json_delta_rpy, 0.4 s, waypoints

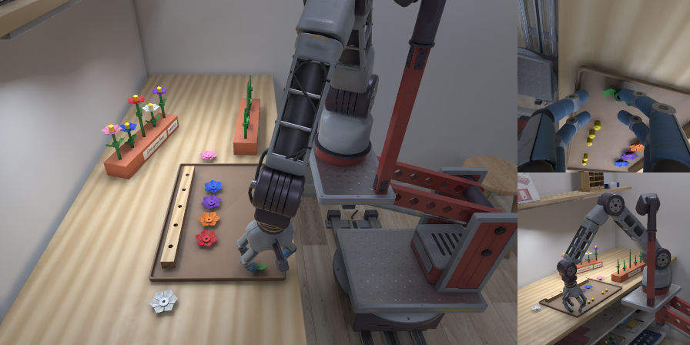R 554 413 33, 8 -25 -97, 95 30 0, 43, tips 18 -29 147, 18 30 147, -18 29 147, -18 -29 147. Base. Camera 576 927 658, -1 -80 -60, -100 1 1

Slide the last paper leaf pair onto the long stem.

{"arm": {"position": {"x": -0.1, "y": -10.7, "z": 0.3}, "rotation": {"roll": -0.1, "pitch": 0.1, "yaw": 0.0}, "thumb": {"thumb_x": 0.0, "thumb_y": 0.2, "thumb_z": 0.5}, "index": {"index_x": 0.0, "index_y": -1.1, "index_z": 0.2}, "middle": {"middle_x": 0.0, "middle_y": 0.0, "middle_z": 0.3}, "ring": {"ring_x": 0.0, "ring_y": -0.3, "ring_z": 0.5}}, "base": {"forward": 0.0, "left": -0.3, "turn_left": 0.0}}
